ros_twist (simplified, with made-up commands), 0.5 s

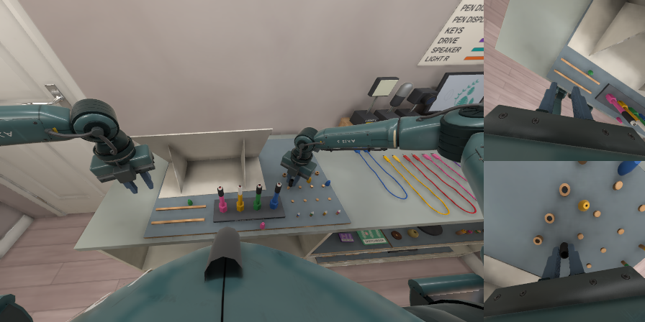R 488 -236 41, 0 0 -100, -71 -70 0, 16. L 391 247 193, 3 5 -100, 33 -94 -4, 29. Base. Head -4 46. Camera 110 -6 559, 70 -5 -71, -8 -100 0

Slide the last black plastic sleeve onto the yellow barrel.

right_twist: {linear: {x: -0.003, y: 0.006, z: 0.120}, angular: {x: 0.00, y: 0.00, z: 0.03}}
right_gripper: {position: 0.000}
left_twist: {linear: {x: 0.000, y: 0.000, z: 0.000}, angular: {x: 0.00, y: 0.00, z: 0.00}}
left_gripper: {position: 0.029}
cmd_vel: {linear: {x: 0.000, y: 0.000}, angular: {z: 0.000}}
head: {pan: 0.00, tilt: 0.00}
